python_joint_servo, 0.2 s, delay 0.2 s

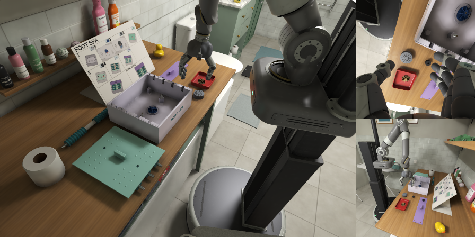R joints -1 37 -44 132 51 36 -103, 377 -237 156, 6 1 -100, 100 4 6, 93, tips 0 -66 176, 30 52 178, 0 51 178, -30 52 178. Torso joints 921. Base. Camera 317 683 731, 10 -71 -69, -98 -19 6
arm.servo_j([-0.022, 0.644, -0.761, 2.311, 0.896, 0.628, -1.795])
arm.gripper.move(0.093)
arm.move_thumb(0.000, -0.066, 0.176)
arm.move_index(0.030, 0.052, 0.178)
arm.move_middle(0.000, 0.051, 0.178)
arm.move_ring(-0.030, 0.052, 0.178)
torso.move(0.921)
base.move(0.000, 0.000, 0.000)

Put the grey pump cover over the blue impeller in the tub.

arm.servo_j([0.239, 0.792, -0.580, 2.291, 1.225, 0.517, -2.054])
arm.gripper.move(0.073)
arm.move_thumb(0.000, -0.049, 0.176)
arm.move_index(0.030, 0.047, 0.178)
arm.move_middle(0.000, 0.046, 0.178)
arm.move_ring(-0.030, 0.046, 0.178)
